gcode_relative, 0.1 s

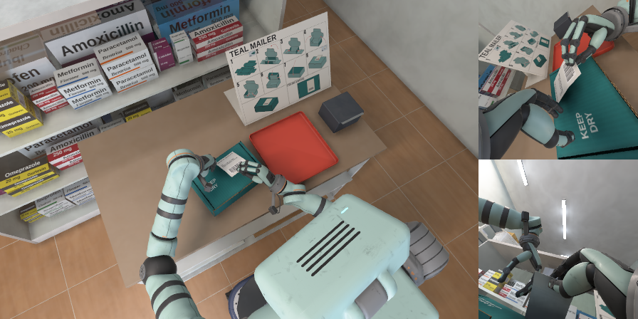R 504 -46 853, 69 69 -21, 30 -1 95, 0, tips 13 35 103, 17 43 105, 3 43 104. L 548 54 831, -9 13 -99, -56 81 16, 35, tips 13 -16 105, 17 -63 106, 3 -63 105. Base. Camera 177 127 1719, 38 -19 -91, -46 -89 0

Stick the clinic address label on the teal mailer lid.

T1 G91 G1 X-3.3 Y0.1 Z-6.9 A-0.3 B1.9 C0.0 S0.0
T2 G91 G1 X0.0 Y0.0 Z0.0 A0.0 B0.0 C0.0 S35.7
